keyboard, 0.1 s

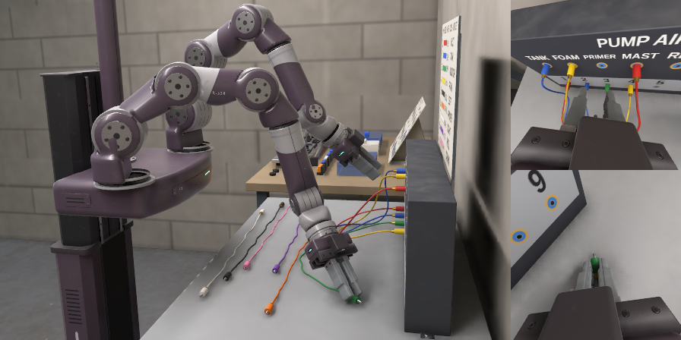R 180 489 1034, 34 71 -62, -87 -1 -49, 12. L 296 308 1366, 74 67 5, -24 34 -91, 29. Base. Camera 510, -1 21 98, 100 3 0

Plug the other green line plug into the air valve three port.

R> d2 r16 w11 q3 x12
